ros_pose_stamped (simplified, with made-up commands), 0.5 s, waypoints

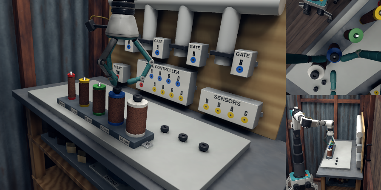R 350 -421 996, 0 0 -100, 98 -20 0, 38, tips 0 -25 167, 22 12 167, -22 13 167. Base. Camera -221 -640 1196, 91 24 -32, 28 -96 7
pose: {position: {x: 0.3501, y: -0.4210, z: 0.9956}, orientation: {x: -0.774, y: -0.633, z: 0.001, w: 0.001}}
gripper: {position: 0.0379}
thumb: {thumb_x: 0.0000, thumb_y: -0.0252, thumb_z: 0.1673}
index: {index_x: 0.0225, index_y: 0.0123, index_z: 0.1672}
middle: {middle_x: -0.0218, middle_y: 0.0126, middle_z: 0.1673}
base: {forward: 0.0000, left: 0.0000, turn_left: 0.000}

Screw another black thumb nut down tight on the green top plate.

pose: {position: {x: 0.3604, y: -0.4554, z: 1.0085}, orientation: {x: -0.247, y: -0.969, z: -0.001, w: 0.002}}
gripper: {position: 0.0384}
thumb: {thumb_x: 0.0000, thumb_y: -0.0251, thumb_z: 0.1673}
index: {index_x: 0.0227, index_y: 0.0122, index_z: 0.1672}
middle: {middle_x: -0.0213, middle_y: 0.0134, middle_z: 0.1674}
base: {forward: -0.0001, left: 0.0001, turn_left: 0.000}
